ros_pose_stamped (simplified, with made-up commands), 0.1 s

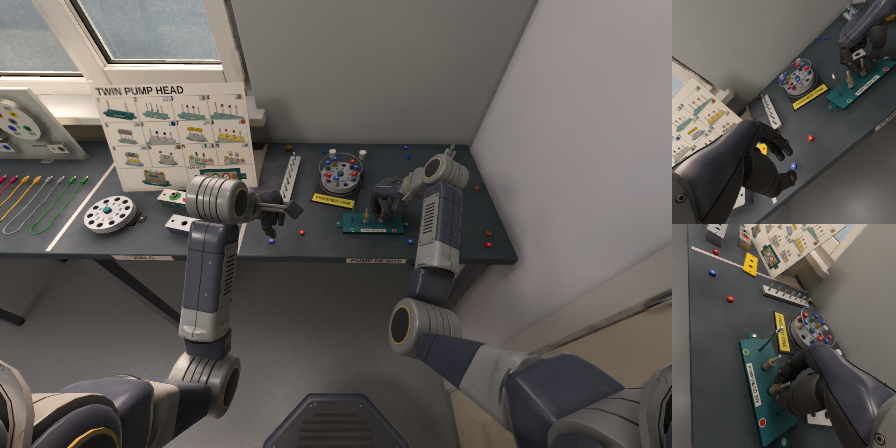R 600 -126 49, 0 0 -100, 72 70 0, 7, tips 15 35 125, 24 56 126, 6 58 126, -10 41 61, -22 40 55. L 495 141 129, -1 0 -100, -99 14 1, 20, tips 15 -29 125, 24 -64 126, 7 -64 125, -10 -41 66, -21 -39 60. Base. Head 0 52. Camera 109 0 636, 61 0 -79, 0 -100 0
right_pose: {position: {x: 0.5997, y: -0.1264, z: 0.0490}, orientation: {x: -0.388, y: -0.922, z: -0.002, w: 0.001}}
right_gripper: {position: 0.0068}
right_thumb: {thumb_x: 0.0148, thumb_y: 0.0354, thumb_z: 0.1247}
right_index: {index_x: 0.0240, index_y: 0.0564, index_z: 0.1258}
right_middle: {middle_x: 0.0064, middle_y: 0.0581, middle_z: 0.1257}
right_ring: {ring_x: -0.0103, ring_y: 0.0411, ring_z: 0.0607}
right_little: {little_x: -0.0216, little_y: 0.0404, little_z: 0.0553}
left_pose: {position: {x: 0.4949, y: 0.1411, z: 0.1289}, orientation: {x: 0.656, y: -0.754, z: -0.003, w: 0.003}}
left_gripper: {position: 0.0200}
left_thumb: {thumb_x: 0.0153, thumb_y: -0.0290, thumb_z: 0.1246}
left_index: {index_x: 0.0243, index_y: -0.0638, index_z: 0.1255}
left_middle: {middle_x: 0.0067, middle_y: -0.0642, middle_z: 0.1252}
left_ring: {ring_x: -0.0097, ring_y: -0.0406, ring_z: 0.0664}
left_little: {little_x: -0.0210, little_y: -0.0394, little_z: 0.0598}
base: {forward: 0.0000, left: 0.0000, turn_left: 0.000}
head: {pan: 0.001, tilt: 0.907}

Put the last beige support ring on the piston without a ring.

right_pose: {position: {x: 0.5998, y: -0.1264, z: 0.0489}, orientation: {x: -0.388, y: -0.922, z: -0.002, w: 0.001}}
right_gripper: {position: 0.0000}
right_thumb: {thumb_x: 0.0151, thumb_y: 0.0394, thumb_z: 0.1236}
right_index: {index_x: 0.0233, index_y: 0.0534, index_z: 0.1248}
right_middle: {middle_x: 0.0063, middle_y: 0.0565, middle_z: 0.1251}
right_ring: {ring_x: -0.0105, ring_y: 0.0413, ring_z: 0.0603}
right_little: {little_x: -0.0212, little_y: 0.0404, little_z: 0.0553}
left_pose: {position: {x: 0.4965, y: 0.1452, z: 0.1280}, orientation: {x: 0.656, y: -0.755, z: -0.003, w: 0.003}}
left_gripper: {position: 0.0233}
left_thumb: {thumb_x: 0.0153, thumb_y: -0.0254, thumb_z: 0.1247}
left_index: {index_x: 0.0238, index_y: -0.0678, index_z: 0.1255}
left_middle: {middle_x: 0.0066, middle_y: -0.0682, middle_z: 0.1252}
left_ring: {ring_x: -0.0098, ring_y: -0.0406, ring_z: 0.0664}
left_little: {little_x: -0.0208, little_y: -0.0395, little_z: 0.0599}
base: {forward: 0.0002, left: 0.0002, turn_left: 0.000}
